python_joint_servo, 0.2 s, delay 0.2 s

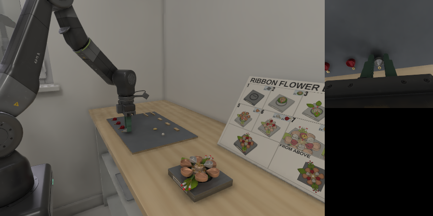R joints -31 37 95 0 48 35, 483 179 33, 0 0 -100, -6 -100 0, 20. Torso joints 384. Base. Camera 247 -601 346, 45 85 -27, 88 -47 -1
arm.servo_j([-0.541, 0.653, 1.657, 0.003, 0.832, 0.604])
arm.gripper.move(0.020)
torso.move(0.384)
base.move(0.000, 0.000, 0.000)

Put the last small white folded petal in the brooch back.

arm.servo_j([-0.542, 0.630, 1.645, 0.003, 0.867, 0.604])
arm.gripper.move(0.018)
